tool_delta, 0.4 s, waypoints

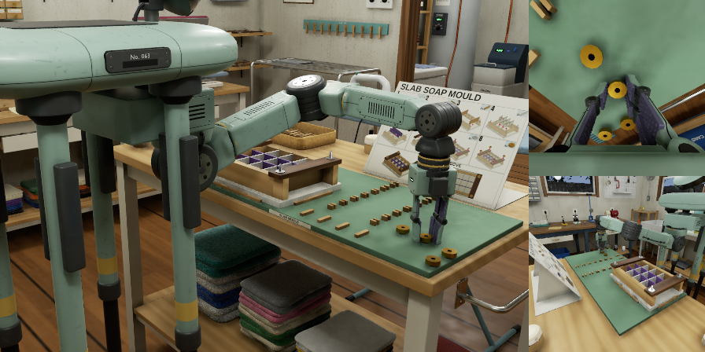R 350 479 1110, 0 100 0, 100 0 9, 28. Base. Camera 1354, 0 31 95, 100 -1 0

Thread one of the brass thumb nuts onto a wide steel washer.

R500500497500500501491 B500500500
